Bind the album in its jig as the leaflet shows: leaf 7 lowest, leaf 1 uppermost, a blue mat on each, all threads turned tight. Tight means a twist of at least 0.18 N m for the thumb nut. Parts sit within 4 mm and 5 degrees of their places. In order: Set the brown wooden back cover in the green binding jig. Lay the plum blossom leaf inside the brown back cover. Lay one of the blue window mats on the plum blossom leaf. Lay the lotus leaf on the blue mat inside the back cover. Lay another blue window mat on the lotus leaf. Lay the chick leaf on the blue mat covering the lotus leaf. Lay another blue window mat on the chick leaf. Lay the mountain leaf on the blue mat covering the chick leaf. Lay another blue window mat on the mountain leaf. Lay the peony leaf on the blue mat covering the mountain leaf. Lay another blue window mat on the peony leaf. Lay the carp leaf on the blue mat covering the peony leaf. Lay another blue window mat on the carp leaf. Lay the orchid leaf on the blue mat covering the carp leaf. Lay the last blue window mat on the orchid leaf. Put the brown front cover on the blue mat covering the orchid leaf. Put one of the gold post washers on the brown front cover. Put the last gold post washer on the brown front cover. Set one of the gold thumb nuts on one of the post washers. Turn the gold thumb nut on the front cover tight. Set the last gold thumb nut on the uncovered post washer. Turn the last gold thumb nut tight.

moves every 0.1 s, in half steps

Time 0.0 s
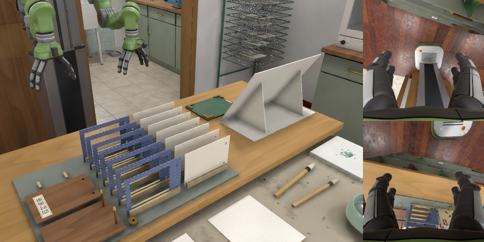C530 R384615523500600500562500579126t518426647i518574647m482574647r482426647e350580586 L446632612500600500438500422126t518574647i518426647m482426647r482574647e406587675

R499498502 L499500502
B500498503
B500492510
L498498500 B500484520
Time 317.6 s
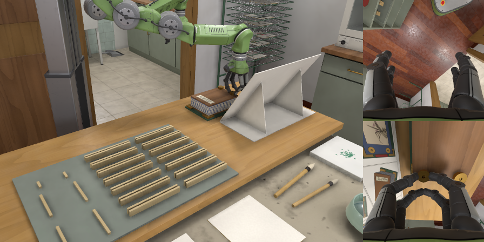C530 R566646578499600500440500580017t519484645i518517646m482504642r482495642e490572568 L501624700500600499404500529126t519574647i518426647m482426647r482574647e434582667

R506498482500620500500
R504498481500622498500
R497498480500622498500
R493498481500620500500
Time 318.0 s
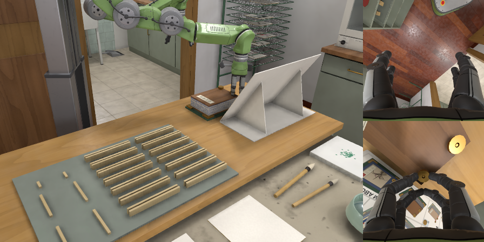C530 R566646574500600500523500597017t519484646i518517646m482504642r482495642e491568566 L500624700500600499404500529126t519574647i518426647m482426647r482574647e434582667

R491500481500620500500
R488500482500620500500
R484498485500620500500
R481500488500620500500
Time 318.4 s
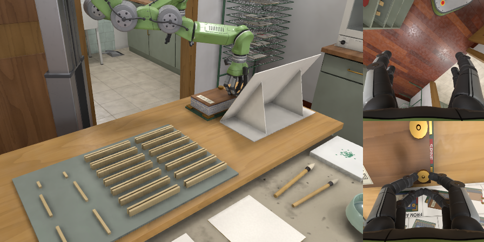C530 R564646571499600500589500546017t519484646i518517646m482504642r482495642e490565565 L500624700500600499404500529126t519574647i518426647m482426647r482574647e434582667

R480500492500620500500
R479500497500620500500
R478500501500622500500
R479500505500622500500
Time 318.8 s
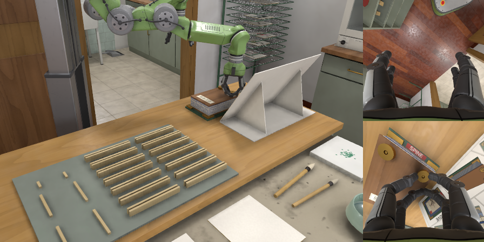C530 R560646571500600500593500462017t519484646i518517646m482504642r482495642e486564564 L500624700500600499404500529126t519574647i518426647m482426647r482574647e434582667

R481500509500620500500
R484500512500620500500
R487500515500622500500
R492500516500620500500
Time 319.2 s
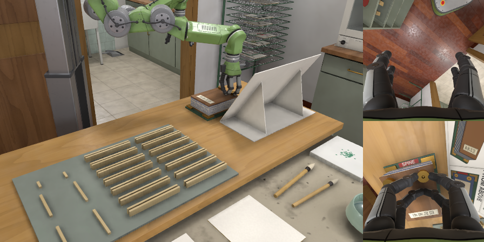C530 R558646574500600500531500405017t518484646i518517646m482504642r482495642e483565565 L500624700500600499404500529126t519574647i518426647m482426647r482574647e434582667

R496500517500620502500
R500500516500614502500t500524488i501466482m500476485r500524485
R500500510500574500500t500508497i500487496m500491496r500509496
R499498502t500499500i500500501m500500501r500500501
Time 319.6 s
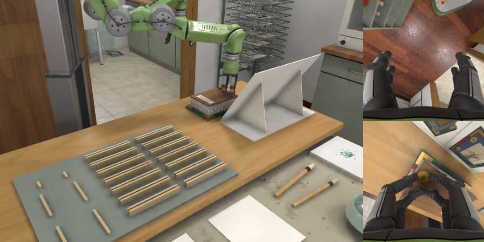C530 R558646577500600500468500405019t518483646i518517646m482505643r482494643e483565567 L501624700500600499404500529126t519574647i518426647m482426647r482574647e434582667

Rt500499500i500501500m500501500r500499500
Rt501499499i500501499m500501499r500499499
Rt501499500i500502499m500501499r500499499
Rt500495500i500505500m500507501r500492501
Rt500493500i500506500m500512502r500488502
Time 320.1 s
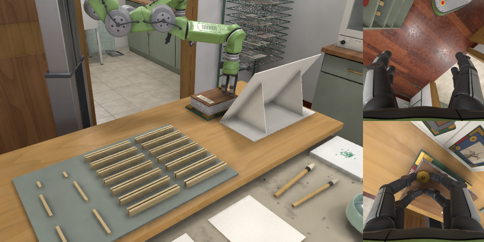C530 R558646577500600500468500405026t519479646i518521646m482509643r482491643e483565567 L501624700500600499404500529126t519574647i518426647m482426647r482574647e434582667

Rt500495500i500503500m500513503r500488503
Rt500500501i500501500m500510502r500491502
Rm500506502r500494502
hold
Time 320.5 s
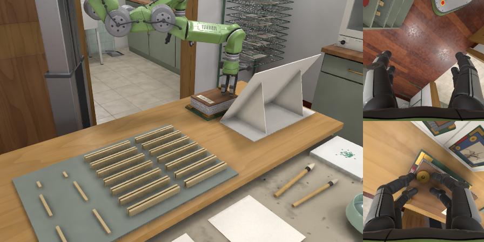C530 R558646577500600500468500405032t519476647i518524646m482522646r482478646e483565567 L501624700500600499404500529126t519574647i518426647m482426647r482574647e434582667

Rm500502501
Rm500501500
hold
R498498499500494500500
R496496493500454500500
R494492485500408500500
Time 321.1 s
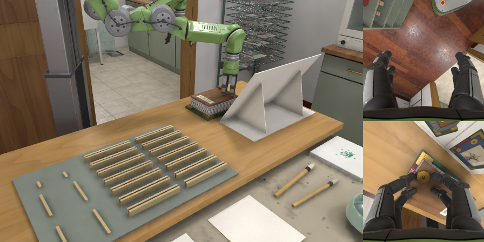C530 R558646577500600500480500402032t519476647i518524646m482524646r482477646e483565567 L501624700500600499404500529126t519574647i518426647m482426647r482574647e434582667

R497494480500384500500
R501496479500382500500
R506498480500382500500
R508500484500382500500t500504499i500498500m500497500r500503500
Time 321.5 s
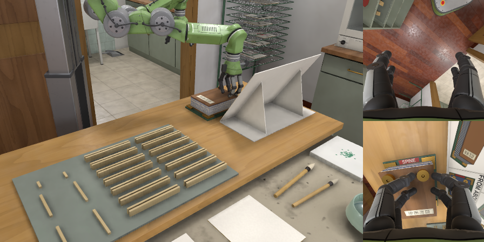C530 R558646573500600500559500420032t519476647i518524646m482524646r482477646e483568565 L500624700500600499404500529126t519574647i518426647m482426647r482574647e434582667

R514500489500380500500t500509499i500492500m500492500r500508500
R513502493500388500500t500503500i500494500m500495500r500505500
R509500496502428500500t500508497i500489496m500489496r500511496
R501500498t500518492i500476489m500476488r500524488
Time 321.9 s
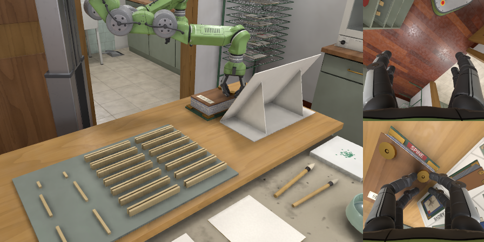C530 R561646571499600500598501480021t519481646i518518646m482516646r482484646e485570564 L501624700500600499404500529126t519574647i518426647m482426647r482574647e434582667

R498500499500496498500t500528485i500463478m500464478r500536478
Rt500529484i500462477m500471481r500529481
Rt500531483i500460475m500473482r500527482
Rm500473483r500527483
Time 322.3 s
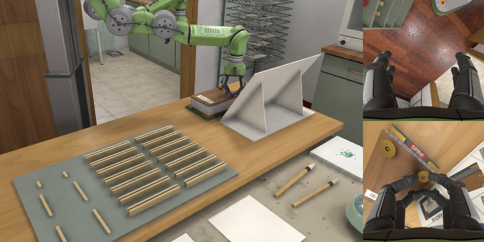C530 R561646571500600500598500481017t519484645i518517645m482505641r482495641e485570564 L501624700500600499404500529126t519574647i518426647m482426647r482574647e434582667

hold
Rt499530484
R498498499500502500500
R496498499500514500500
R494498499500524500500
R494498499500530500500
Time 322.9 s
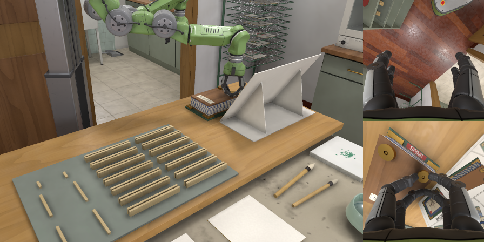C530 R561646571500600500596500471017t518484645i518517645m482505641r482495641e485570564 L501624700500600499404500529126t519574647i518426647m482426647r482574647e434582667

R494498499500532500500
R494498501502534500500
R494498501502532500500
R496498499500520500500
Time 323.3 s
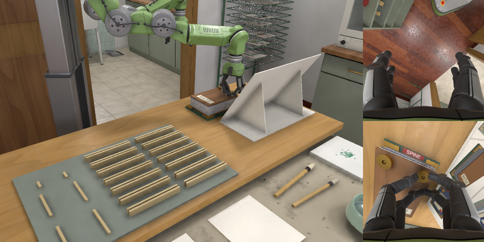C530 R560646572500600501587500450017t517484645i518517645m482505641r482495641e484569564 L500624700500600499404500529126t519574647i518426647m482426647r482574647e434582667

R498498499
R498498499500502500500
hold
R498498499500506500500
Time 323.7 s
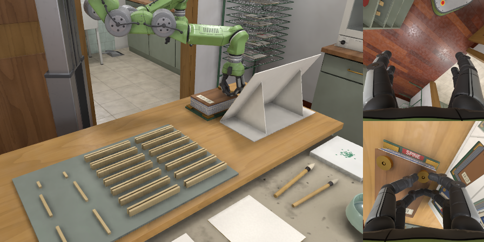C530 R560646572500600500586501449017t517484645i518517645m482505641r482495641e484569564 L501624700500600499404500529126t519574647i518426647m482426647r482574647e434582667

R494498501500528500500
R491498504500554500500
R491498506500568500500
R491498506500572500500
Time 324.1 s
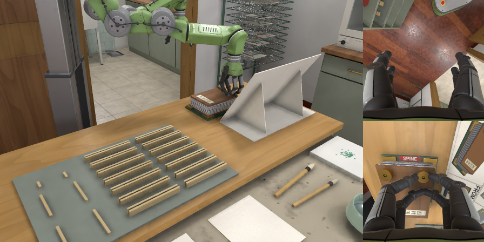C530 R558646573499600500561501421017t517484645i518517645m482505641r482495641e483568565 L501624700500600499404500529126t519574647i518426647m482426647r482574647e434582667

R492498508500572500500
R494498508500568500500t502530484i499460476r500527482
R495498505500544500500i499460476
Ri498460476
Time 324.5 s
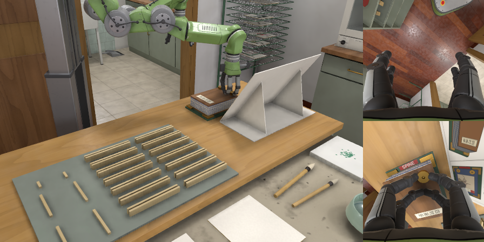C530 R558646574499600500527500404017t518484645i518517645m482505641r482495641e483566566 L501624700500600499404500529126t519574647i518426647m482426647r482574647e434582667

Ri498460476e489552498
Ri498460475
Ri498460475
Ri498460476
R498498499500504498500i498460476
R498498500500514498500i498460475
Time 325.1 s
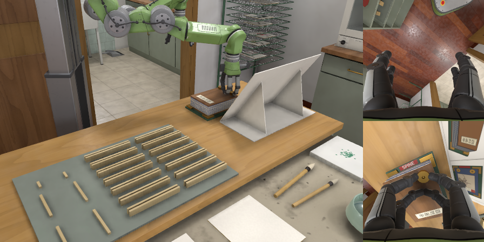C530 R557646574500600500526500403017t518484645i518517645m482505641r482495641e483566566 L501624700500600499404500529126t519574647i518426647m482426647r482574647e434582667

R497498503500526500500i498460476
R497498503500532500500i498460476
R497498503500534500500i498460475
R497498505500534500500i498460475
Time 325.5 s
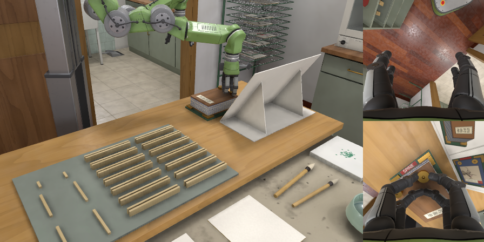C530 R557646575500600500504500400017t518484645i518517645m482505641r482495641e483565566 L501624700500600499404500529126t519574647i518426647m482426647r482574647e434582667

R499498504500532500500i498460475
R499498502500522500500i498459475
Ri498459475e491548498
R498498499i498459475
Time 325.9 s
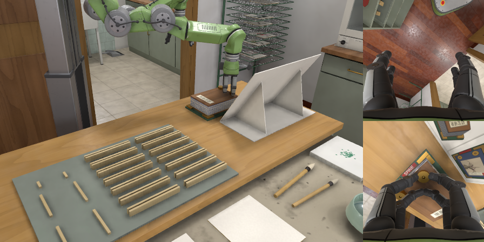C530 R557646576500600500492500400017t518484645i518517645m482505641r482495641e483565566 L501624700500600499404500529126t519574647i518426647m482426647r482574647e434582667

Ri498459475e489546498
Ri498459475
Ri498459475
Rt501523489i498468483m500479487r500521487
Rt500508497i499488496m500492496r500508496
Rt500499500i500500501m500500501r500500501
Rt500499500i500501500m500501500r500499500
Rt500499500i500501500m500501500r500499500
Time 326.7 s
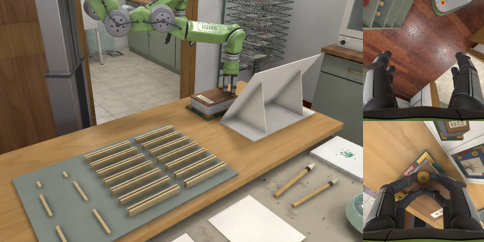C530 R557646576500600500492500400023t518481646i518520646m482508642r482493642e483565566 L501624700500600499404500529126t519574647i518426647m482426647r482574647e434582667

Rt500499499i500502499m500501499r500499499
Rt501495500i500505500m500507501r500493501
Rt501493500i500507500m500512503r500487503
Rt501495501i500504501m500513504r500486504
Rt500499501m500510503r500489503
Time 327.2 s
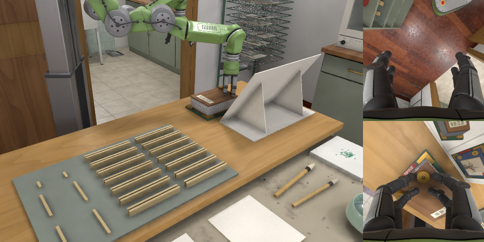C530 R557646576500600500492500400035t519475646i518525646m482519645r482480645e483565566 L501624700500600499404500529126t519574647i518426647m482426647r482574647e434582667

Rm500507502
R498494499r500497501
R498490499r500498501
R496478499
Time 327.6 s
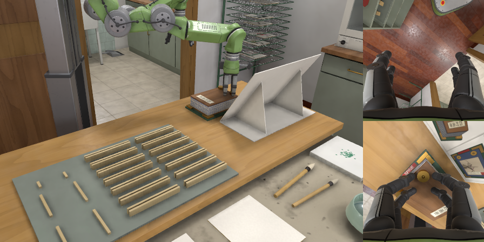C530 R557645576500600500492500400034t518476647i518525647m482524646r482476647e483565566 L501624700500600499404500529126t519574647i518426647m482426647r482574647e434582667

R494466499t500497500i500502500m500503500r500497500
R488446501t500491500i500508500m500509500r500492500
R480430503t500487500i500513500m500513500r500487500
R468420504
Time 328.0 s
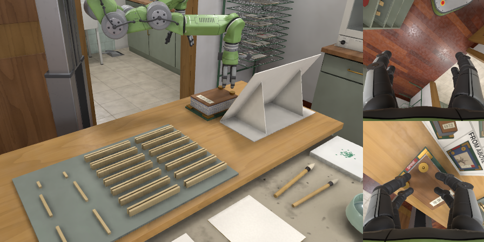C530 R555633576500600500492500400053t518465647i518534647m482534647r482466647e479562566 L501624700500600499404500529126t519574647i518426647m482426647r482574647e434582667

R458414504i500506500
R444420507
R434430509
R426446509
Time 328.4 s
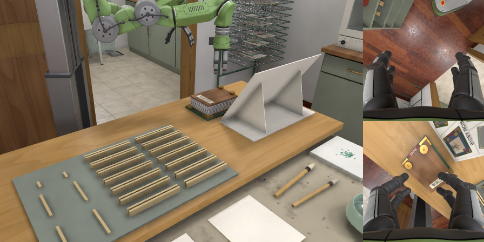C530 R543618578501600500492500400060t518462647i518538647m482538646r482462647e468559566 L500624700500600499404500529126t519574647i518426647m482426647r482574647e434582667

R426456509500500502500
R440470508
R462480505
R482492500
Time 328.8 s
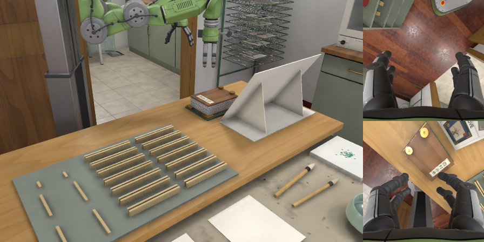C530 R533612579501600500492500400060t518462647i518538647m482538646r482462647e458561565 L500624700500600499404500529126t519574647i518426647m482426647r482574647e434582667

R494498499
hold
hold
hold
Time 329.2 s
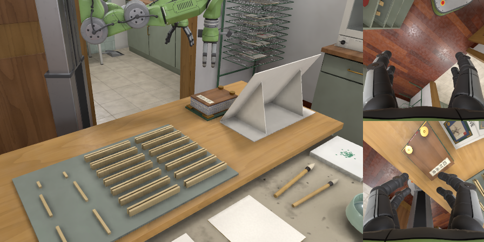C530 R533612579500600500492500400060t518462647i518538647m482538646r482462647e458561565 L501624700500600499404500529126t519574647i518426647m482426647r482574647e434582667

hold
hold
hold
hold
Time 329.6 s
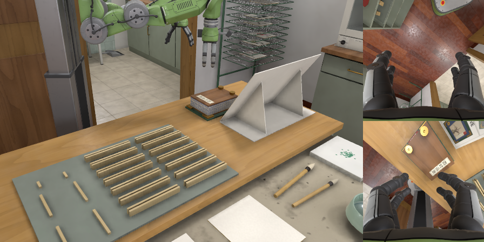C530 R533612579500600500492500400060t518462647i518538647m482538646r482462647e458561565 L500624700500600499404500529126t519574647i518426647m482426647r482574647e434582667

hold
hold
hold
hold
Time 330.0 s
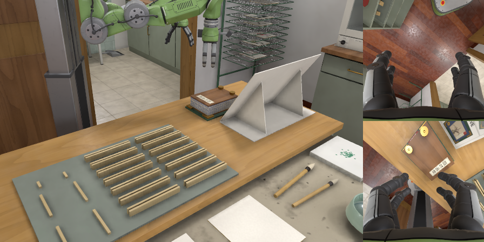C530 R533612579500600500492500400060t518462647i518538647m482538646r482462647e458561565 L501624700500600499404500529126t519574647i518426647m482426647r482574647e434582667

hold
hold
hold
hold
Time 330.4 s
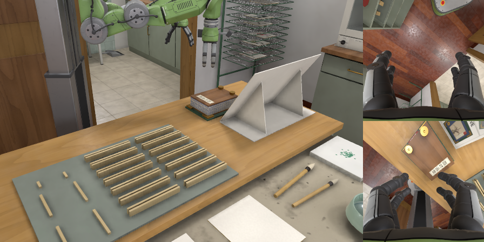C530 R533612579500600500492500400060t518462647i518538647m482538646r482462647e458561565 L500624700500600499404500529126t519574647i518426647m482426647r482574647e434582667

done
